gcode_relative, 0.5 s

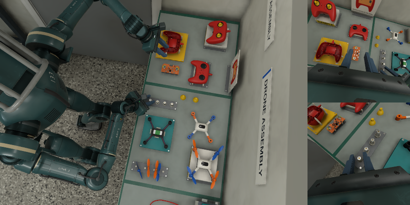R 474 141 33, 51 51 -69, 71 -71 0, 25. L 511 330 193, 62 -1 -78, -1 -100 0, 35. Base. Camera 576 -263 1253, -6 31 -95, 98 18 -1

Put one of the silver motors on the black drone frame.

T1 G91 G1 X0.1 Y0.0 Z0.1 A-0.4 B0.4 C0.3 S8.4
